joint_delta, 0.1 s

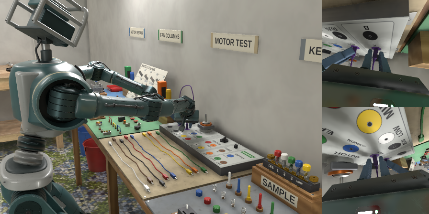R joints 77 -8 -88 31 104 -40 -34, 659 135 59, 35 62 -71, -87 49 0, 22. L joints 88 43 -110 83 62 -29 40, 654 215 59, 66 -24 -71, 35 94 1, 19. Torso joints 360. Base. Camera -63 -1224 572, 38 89 -26, 92 -40 -1

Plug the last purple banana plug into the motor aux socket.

R498505498508498503504499 L505500488505491504515502 T502 B500500500
